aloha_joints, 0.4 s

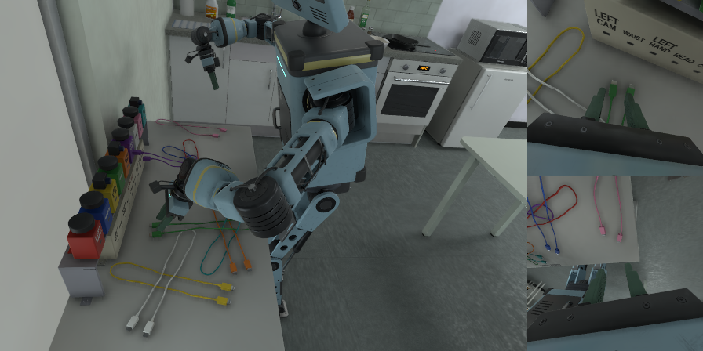R joints 89 82 -83 111 -71 93 -150, 312 -396 205, -32 28 -91, -6 -96 -27, 34. L joints 80 55 -100 114 -146 65 -94, 467 274 57, 49 7 -87, 15 -99 0, 34. Torso joints 497. Base. Camera 329 965 798, -17 -77 -62, -99 11 13
[1.403, 0.955, -1.746, 1.998, -2.549, 1.134, -1.640, 0.31, 1.552, 1.427, -1.446, 1.939, -1.233, 1.631, -2.622, 0.31, 0.497, 0.000, 0.000, 0.000]

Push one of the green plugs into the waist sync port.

[1.350, 0.901, -1.745, 1.901, -2.596, 1.123, -1.575, 0.24, 1.553, 1.428, -1.446, 1.942, -1.234, 1.631, -2.619, 0.31, 0.497, 0.000, 0.000, 0.000]
